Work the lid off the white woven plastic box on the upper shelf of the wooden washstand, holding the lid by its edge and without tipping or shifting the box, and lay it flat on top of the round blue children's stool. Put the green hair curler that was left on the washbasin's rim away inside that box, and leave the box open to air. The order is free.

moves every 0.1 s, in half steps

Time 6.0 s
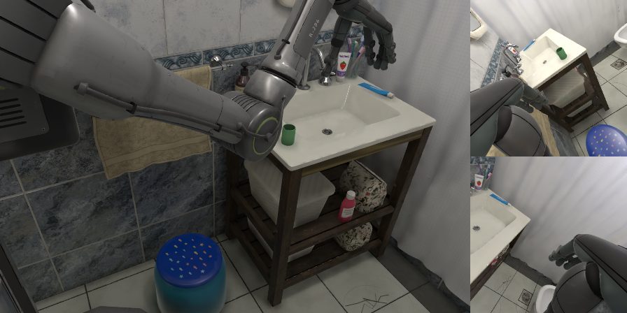C536 R568582454500600500589500545114t518487647i525624648m505625649r485625645l467623622e506587395 L433634507500600500411500455114t518513647i525376648m505376649r485375645l467377622e328607489

R499498497 L499498497
hold
Li501500500r500513501l500503501
Li502500500m501500500r500549492l502526508
Li503500500m502500500r502570465l507563495
Lm503500500r503560437l509572462
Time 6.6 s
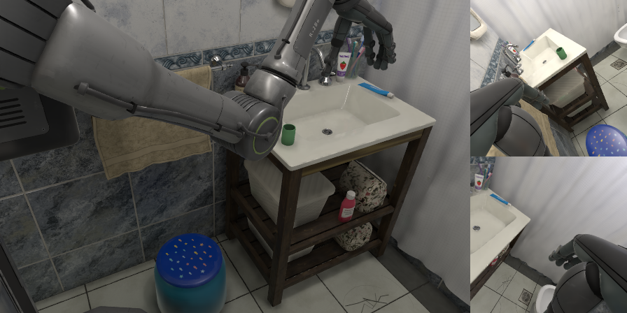C536 R568582454500600500589500545114t518487647i525624648m505625649r485625645l467623622e506587395 L433634507500600500411500455114t518513647i528376649m506376649r486437624l471424627e328607490

Lm502500500r503529444l505546445
Lr501506469l502514455
Ll500498483
Lr500500498l501500498
R500500496 L499500497l501500498
R498506495e502508501 L499506497e504510501
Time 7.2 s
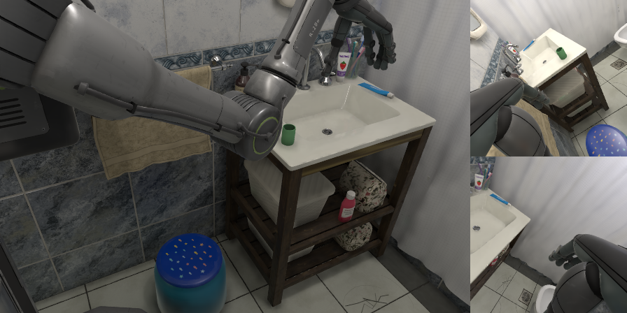C536 R568582454500600500589500545114t518487647i525624648m505625649r485625645l467623622e506587395 L433634507500600500411500455114t518513647i528376648m508376649r488453579l475454574e328607490

R498516495e502518501 L499516497e504520501
R498528495e502530501 L499528497l500500498e503532503
R499540497e502540501 L499538497e503544503
R499550497e500550500 L499550497e504552501
R499560497e498558499 L499560497e502560494
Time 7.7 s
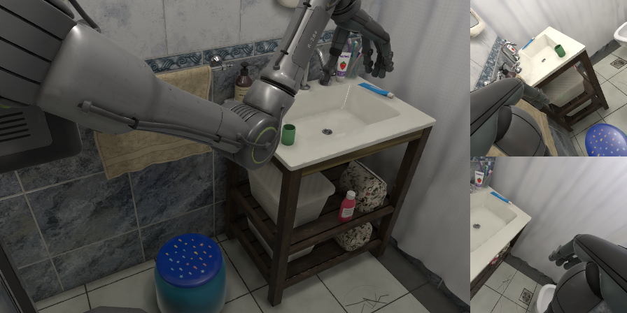C536 R568588454500600500589500545114t518487647i525624648m505625649r485625645l467623622e506593395 L433640507500600500411500455114t518513647i528376648m508376649r488453579l474454571e328613489

R499566497e496562499 L499566497e502564490
R499566497e496562499 L499566497e502564490
R499562497e498560499 L500562496e502562494
R499558497e500558500 L499558497e503560499
R499556497e500558500 L499556497e504560501
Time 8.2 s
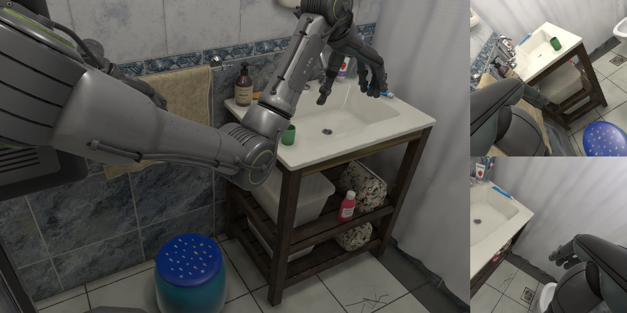C536 R568601454500600500589500545114t518487647i525624648m505625649r485625645l467623622e506605395 L433653507500600500411500455114t518513647i528376648m508376649r488453579l474454571e328625487

R499554497e502556501 L499552497e504558506
R500554496e502556501 L499554497e505558504
R500552496e502556501 L501552498e504558506
R500556496e500556500 L501556498e504558501
R499554497e500556500 L499554497e504558501
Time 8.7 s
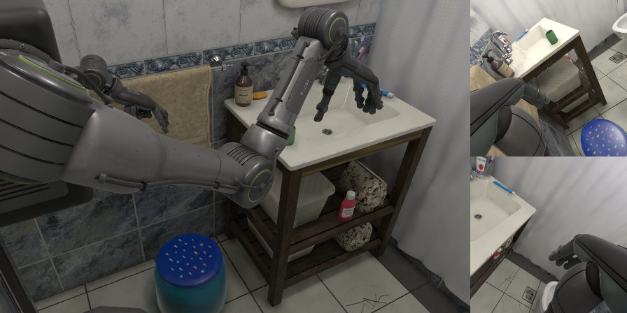C536 R568612454500600500589500545114t518487647i525624648m505625649r485625645l467623622e506616395 L433664507500600500411500455114t518513647i528376648m508376649r488453579l474454571e328636488

R499554497e502556501 L499554497e504558501
R499552497e502554501 L499552497e502558505
R497554497e502556501 L499554497e503558503
R499554497e502556501 L499554497e503558503
R499556497e500558500 L499556497e502558501
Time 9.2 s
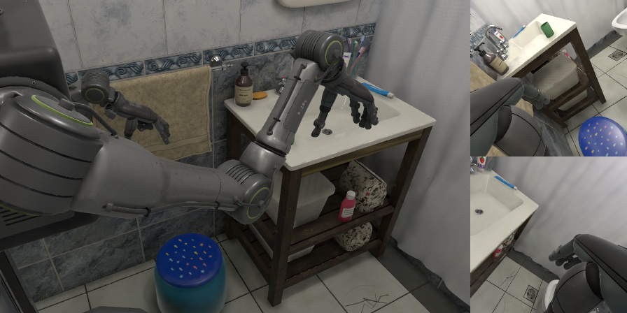C536 R568623454500600500589500545114t518487647i525624648m505625649r485625645l467623622e506627395 L433675507500600500411500455114t518513647i528376648m508376649r488453579l474454571e328647488

R499554497e502556501 L499554497e503558503
R499554497e502556501 L499554497e503558503
R499554497e502556501 L499554497e503558503
R499554497e502556501 L499554497e503558503
R500556496e500558500 L499556497e504560501
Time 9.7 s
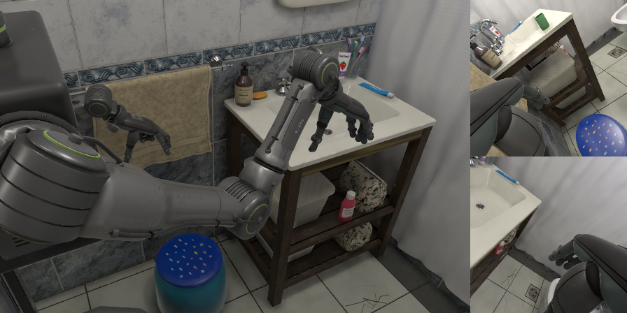C536 R568634454500600500589500545114t518487647i525624648m505625649r485625645l467623622e506638395 L433686506500600500411500455114t518513647i528376648m508376649r488453579l474454571e328658488

R500556496e501558498 L501556498e504560501
R500556496e500558500 L501556498e504558501
R499554497e500556500 L501554498e503558503
R499556497e500556500 L499556497e502558501
R499554497e502556501 L499554497e501558503
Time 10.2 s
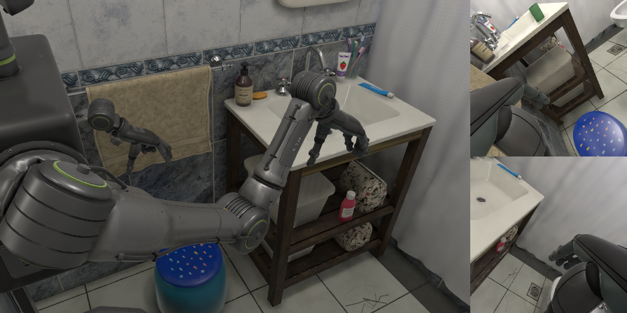C536 R568645454500600500589500545114t518487647i525624648m505625649r485625645l467623622e506649395 L433698506500600500411500455114t518513647i528376648m508376649r488453579l474454571e328670488

R499548497e504552501 L499548497e503554510
R499538497e507546503 L499538497e502548516
R499526497e506534502 L499526497e503536514
R499516497 L498516499e503522510
hold
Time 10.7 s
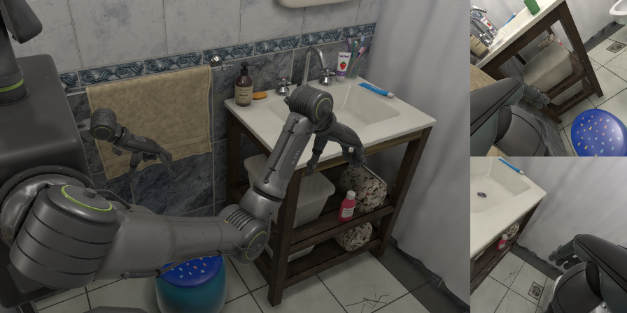C536 R568653454500600500589500545114t518487647i525624648m505625649r485625645l467623622e507658395 L433705506500600500411500455114t518513647i528376648m508376649r488453579l474454571e328678490

hold
hold
hold
R499502497 L499502497
R499508497e500510500 L499508497e503512499
R499518497e500520500 L499518497e504522501
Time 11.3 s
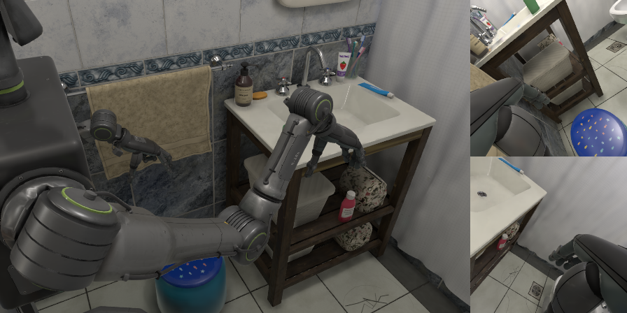C536 R568654454500600500589500545114t518487647i525624648m505625649r485625645l467623622e506658395 L433706506500600500411500455114t518513647i528376648m508376649r488453579l474454571e328679489

R499532497e502532501 L501530498e503536503
R499542497e502544501 L501542498e503546503
R499552497e500552500 L501552498e503554499
R499562497e496560499 L499562497e501560492
R499566497e496562499 L499566497e500562489
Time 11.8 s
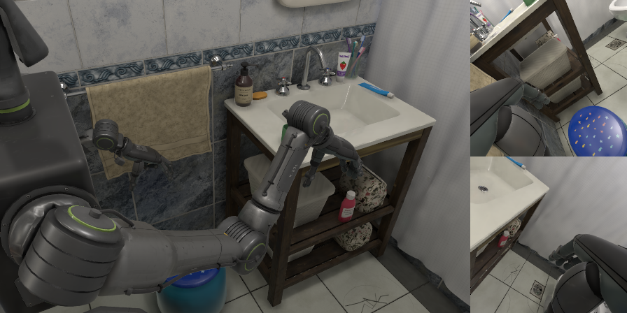C536 R568663454500600500589500545114t518487647i525624648m505625649r485625645l467623622e506667395 L433716506500600500411500455114t518513647i528376648m508376649r488453579l474454571e328687489

R499566497e496562499 L499566497e500562489
R499560497e498560499 L499562497e502560494
R499558497e500558500 L501558498e503560499
R499556497e500558500 L500556500e502560501
R499554497e502556501 L500554500e503558503
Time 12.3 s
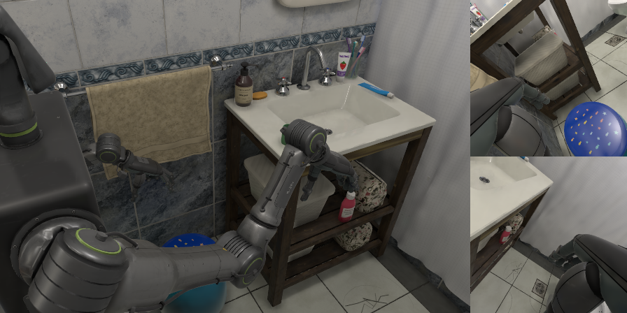C536 R568675454500600500589500545114t518487647i525624648m505625649r485625645l467623622e506679395 L433728506500600500411500455114t518513647i528376648m508376649r488453579l474454571e328699487

R499556497e500556500 L498554499e502558501
R499554497e500556500 L499552497e502556501
R499554497e500554500 L499552497e502556501
R499552497e502554501 L499552497e502556501
R501552498e502554501 L501552498e503556503
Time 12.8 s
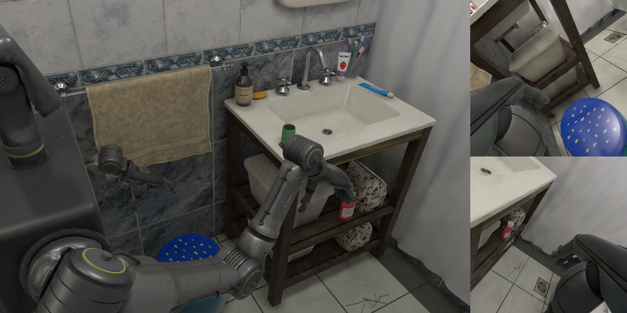C536 R568686454500600500589500545114t518487647i525624648m505625649r485625645l467623622e505690395 L433739506500600500411500455114t518513647i528376648m508376649r488453579l474454571e328710488

R501552498e502554501 L501552498e503556503
R501550498e502554501 L501550498e502556505
R499554497e500556500 L499554497e502556501
R499554497e500556500 L498554499e501556503
R499556497e500558500 L498556499e500558500
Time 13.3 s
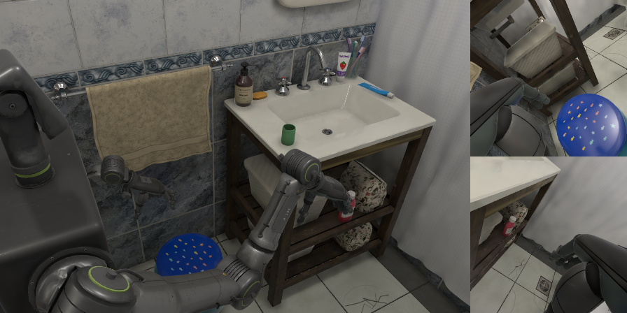C536 R568697454500600500589500545114t518487647i525624648m505625649r485625645l467623622e506700395 L433750506500600500411500455114t518513647i528376648m508376649r488453579l474454571e328721488

R499556497e500558500 L498556499e502558501
R499556497e500558500 L501556498e502560501
R499556497e500558500 L501556498e502560501
R499554497e502556501 L501554498e503558503
R498554499e502556501 L499554497e501558503
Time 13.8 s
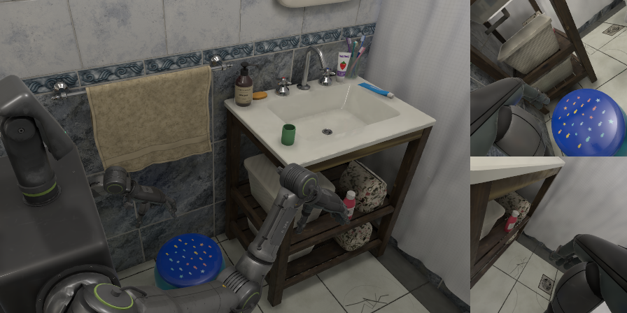C536 R568708454500600500589500545114t518487647i525624648m505625649r485625645l467623622e506712395 L433761506500600500411500455114t518513647i528376648m508376649r488453579l474454571e328732488

R498556499e502556501 L498554499e501558503
R501556498e500558500 L498556499e502558501
R501556498e500556500 L500556500e502558501
R501552498e502556501 L501554498e502558501
R499548497e504552501 L501548498e503556508
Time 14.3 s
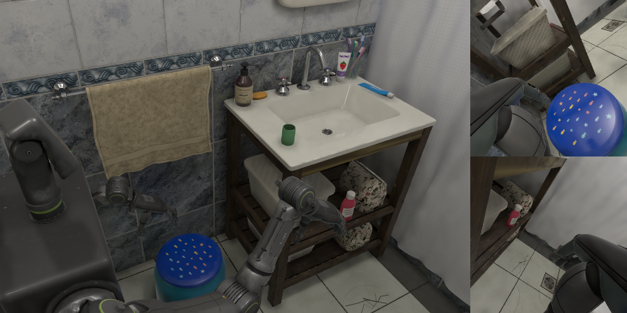C536 R568719454500600500589500545114t518487647i525624648m505625649r485625645l467623622e506723395 L433772506500600500411500455114t518513647i528376648m508376649r488453579l474454571e328743488

R499538497e507546503 L499538497e503550514
R499528497e506536502 L498528499e503536514
Le501522509
hold
hold
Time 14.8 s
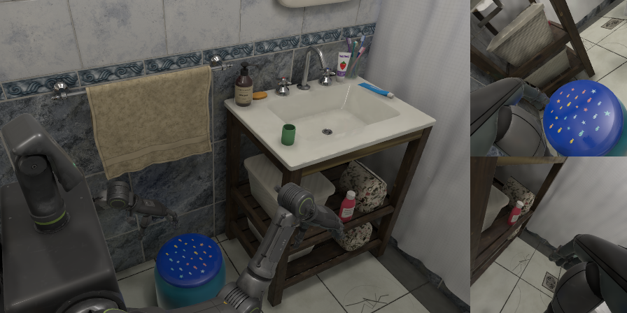C536 R568724454500600500589500545114t518487647i525624648m505625649r485625645l467623622e507729395 L433777506500600500411500455114t518513647i528376648m508376649r488453579l474454571e328750490

hold
L512504503506508502500t500498501i500505501m500502500
L527508507511516504500t500494501i500508501m500506500
L552510516522532509500t500491501i500511500m500509500
L571508522532548513500t500489501i500510500m500511500
L586502528539562516500t500491500i500510500m500511500
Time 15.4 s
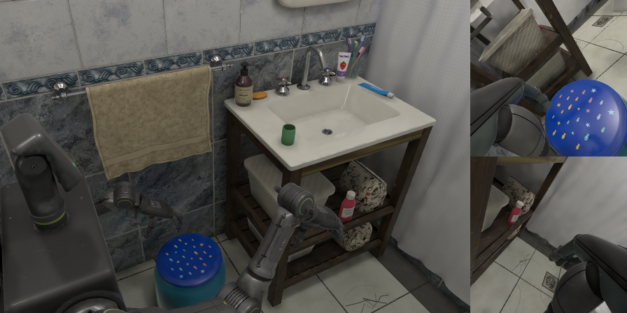C536 R568724454500600500589500545114t518487647i525624648m505625649r485625645l467623622e507729395 L439778509497600509406500467101t518505648i528388649m508385649r488453579l474454571e337755488

L591494532542570519500t500494500i500510500m500511500
L590484534544574520500i500511500m500511500
L587476537544576520500t500499498i500511500m500511500
L583470535544576520500t500495500i500510500m500511500
L580466536546576520500t500492500i500505500m500506500
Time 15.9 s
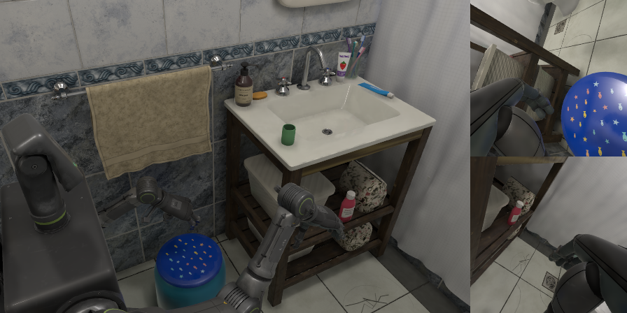C536 R568724454500600500589500545114t518487647i525624648m505625649r485625645l467623622e507729396 L456776517496592539402489514076t518497648i528405649m508402649r488453579l474454571e361762493

L578464536546576520500t500490500i500504500m500505500
L577464535546576520500t500489500m500504500
L575464534546576520500t500489500
L575464534546574520500t500491499i500505499m500506499r500499498l501500499
L575464534545574522500t500501500i501500500m500501500r500499500l501500500
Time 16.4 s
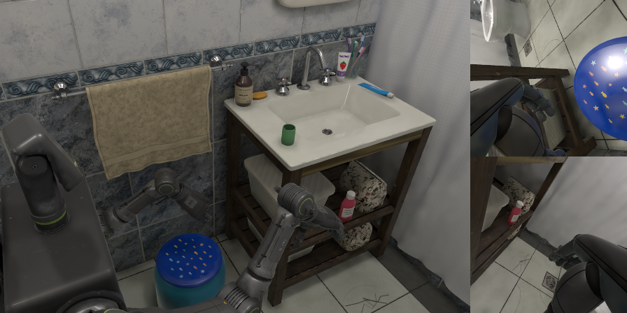C536 R568724454500600500589500545114t518487647i525624648m505625649r485625645l467623622e507729396 L471769526510576564423465554054t518481648i528409649m507409649r488453579l475454571e380762498

L575462534545574522500t499500500i500499500m500499500
L575462534547576523500t499500500
L575462534547576523500
L576462537547576523500t500498500
L576462537547574523500
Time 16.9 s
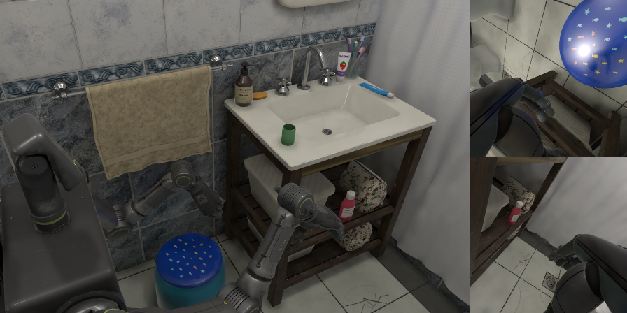C536 R568724454500600500589500545114t518487647i525624648m505625649r485625645l467623622e506729396 L487761533536558573463437568054t517481648i528409649m507408649r488452579l475454571e397759502

L575464539545574522500
L575464539545574522500
L579466540545574522500
L580470543547574523500
L580476543544572524500
